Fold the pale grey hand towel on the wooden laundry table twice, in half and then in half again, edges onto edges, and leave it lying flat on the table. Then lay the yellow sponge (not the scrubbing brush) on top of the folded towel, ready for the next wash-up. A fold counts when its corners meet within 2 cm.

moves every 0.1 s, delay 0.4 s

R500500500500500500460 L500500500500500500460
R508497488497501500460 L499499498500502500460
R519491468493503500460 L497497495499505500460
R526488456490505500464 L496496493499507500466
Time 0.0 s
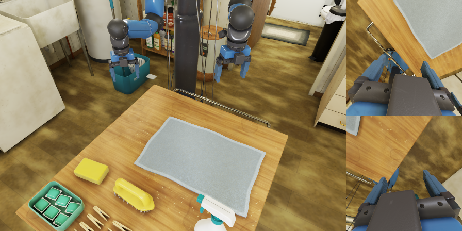C544 R447660473500600500403500476094e476625543 L556636440500600500403500476094e572596516

R528488454490505500500 L496497492499507500500
R528488454490505500500 L495497492499507500500
R528487455489505500500 L495496492499507500500
R527487456489505500500 L496495493499507500500
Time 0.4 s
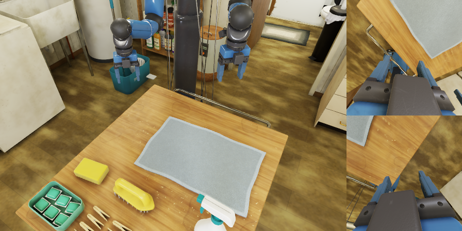C544 R453657464500600493402498479066e476625541 L555635439500600499402500481065e572596515

R527486456490505500500 L496496493499507500500
R527486455490505500500 L495496493499507500500
R528486455490505499500 L495496492499507501500
R527486455491505499500 L496497492499507501500
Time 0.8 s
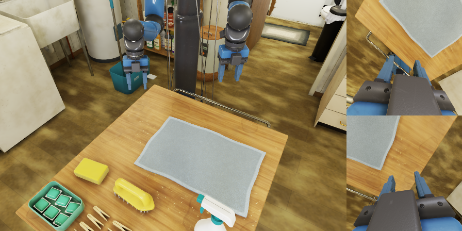C544 R465652444498597478401495487052e477623532 L553633435500600498400500492052e570592513

R527486455491505500500 L496497492499507500500
R527485455491504500500 L496496493499508500500
R527485456491504499500 L496496493499508500500
R527484457491505499500 L496496493499507500500
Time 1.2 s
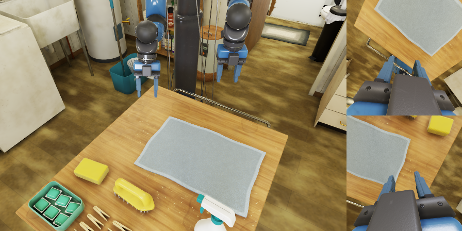C544 R478646424496593464400495496052e481619521 L551632432499600497400499503052e569589510

R527484457491505500500 L495496493499507500500
R527484456491505500500 L495496493499507500500
R527484456492505500500 L496496493499507500500
R526484457492505499500 L496496493499507500500
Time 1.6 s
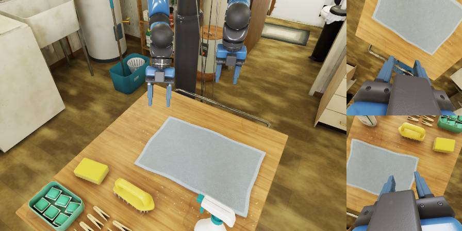C544 R490640404494588453400495504052e486613509 L549631428499600495401500515052e568585508

R526484457492505499500 L495496492499507500500
R525484458492504500500 L495497493499507500500
R525484459493504500500 L496496493499507500500
R520487469495504499500 L497497495500505500500
